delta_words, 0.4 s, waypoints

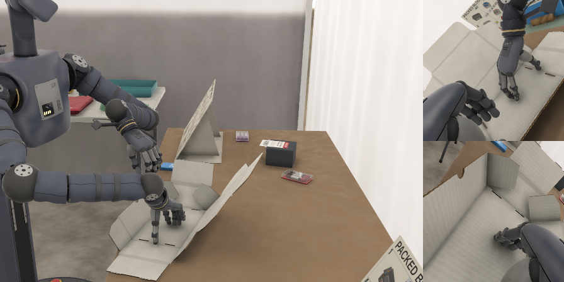R -135 720 1259, 2 100 1, 30 -2 95, 96, tips 16 -7 123, 21 106 124, 4 107 125, -13 107 122, -28 104 102. L -212 598 1417, 12 99 -9, -76 15 63, 33, tips 15 -25 123, 21 -71 124, 4 -75 124, -12 -76 122, -28 -78 109. Base. Camera 1516, 0 33 94, 100 -1 0

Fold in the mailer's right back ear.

R left 3 down 14 near 1 tipnear 1 tipleft 1 close 1t502499500i500500500m500504501r500500500l500500500 L left 19 down 51 near 28 tipnear 2 ccw 12 tipright 3 open 9t500507501i500496501m500500501r500501500l500500500 B500500500
